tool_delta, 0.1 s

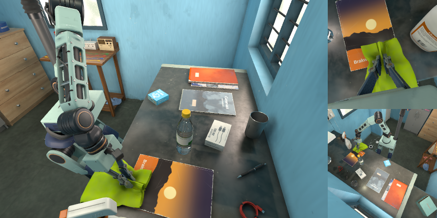R -140 567 291, 36 93 -11, -27 -1 -96, 9. Base. Camera 614, -2 64 76, 100 3 0

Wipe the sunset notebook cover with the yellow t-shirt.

R500460503501499500496 B500500500
